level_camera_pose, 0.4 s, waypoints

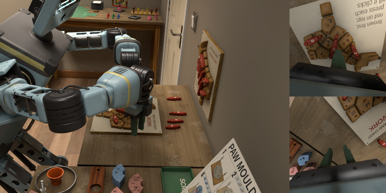R 9 613 892, 0 100 0, 52 0 85, 35. L -36 636 1096, 0 100 0, 39 0 92, 0. Camera 695, 3 47 88, 100 -6 0
R502653473500600500552500585035 L491659524500600500539500592000

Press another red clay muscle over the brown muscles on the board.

R524656494500600501520499598035 L517659546500600500517500599033
